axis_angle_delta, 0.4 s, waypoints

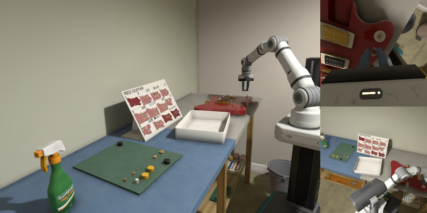R -307 -516 122, 0 0 -100, -64 77 0, 22. Base. Camera 1425 273 501, -67 -70 -26, -71 70 -5

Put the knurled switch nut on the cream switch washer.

position: -2.8 0.2 -1.8; rotation: 0.03 -0.02 1.00 0.6; gripper: 1.6
base: 0.0 0.0 0.0
